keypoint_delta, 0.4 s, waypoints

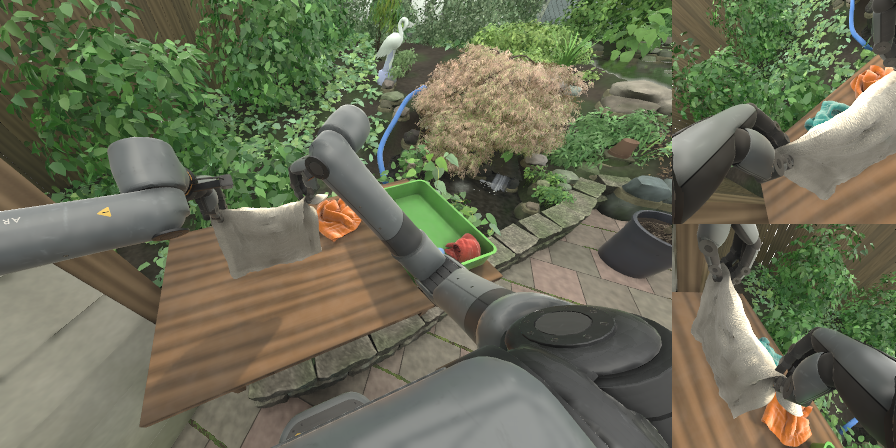R -73 371 437, 0 100 0, -74 0 67, 1, tips 19 42 122, 25 61 125, 6 57 124, -13 54 121. L -272 369 370, 0 100 0, 28 0 -96, 2, tips 17 -41 122, 25 -58 125, 6 -59 125, -13 -52 121. Base. Camera 683, 0 73 68, 100 0 0

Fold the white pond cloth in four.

R492512523496499502503499496t501519491i499484494m500496497r500501500 L492511523498500503501500494t503480491i499516494m500508496r500500500 B500500500
